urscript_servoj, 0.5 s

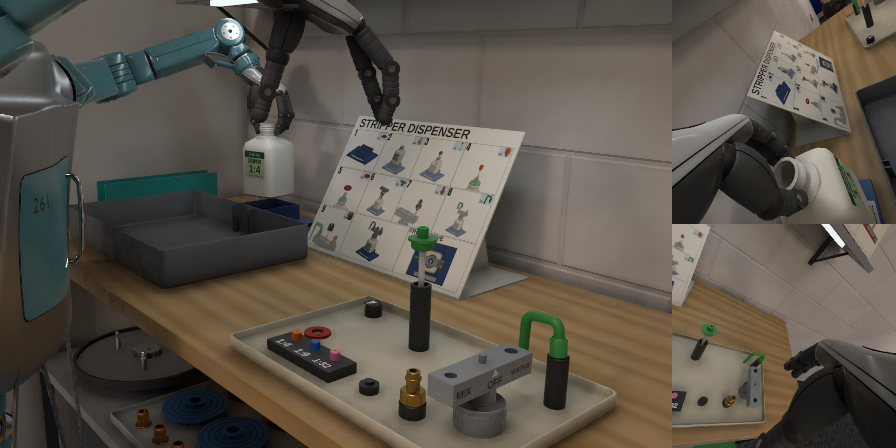R joints 123 61 -75 112 83 -94 50, 502 -280 334, 0 0 -100, 100 0 0, 96, tips 15 -12 123, 21 106 124, 4 106 125. L joints 141 89 -111 69 110 -81 -42, 449 603 231, 0 -1 -100, -91 41 0, 31, tips 16 -22 124, 24 -69 125, 6 -68 125. Torso joints 230. Base. Camera 452 -943 381, 9 97 -23, 100 -9 1
servoj([2.1420, 1.0644, -1.3156, 1.9592, 1.4563, -1.6348, 0.8746]) # right
rq_move(0) # right
set_thumb([0.015, -0.012, 0.123]) # right
set_index([0.021, 0.106, 0.124]) # right
set_middle([0.004, 0.106, 0.125]) # right
servoj([2.4620, 1.5450, -1.9300, 1.2065, 1.9136, -1.4210, -0.7394]) # left
rq_move(172) # left
set_thumb([0.016, -0.022, 0.124]) # left
set_index([0.024, -0.069, 0.125]) # left
set_middle([0.006, -0.068, 0.125]) # left
set_torso([0.230])
set_base([0.000, 0.000, 0.0000])

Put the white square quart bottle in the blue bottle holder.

servoj([2.1466, 1.0633, -1.3133, 1.9582, 1.4593, -1.6395, 0.8744]) # right
servoj([2.3245, 1.2812, -2.1123, 0.5564, 2.2874, -1.5699, -1.3680]) # left
rq_move(211) # left
set_thumb([0.018, -0.046, 0.118]) # left
set_index([0.022, -0.055, 0.122]) # left
set_middle([0.006, -0.057, 0.122]) # left
set_torso([0.229])
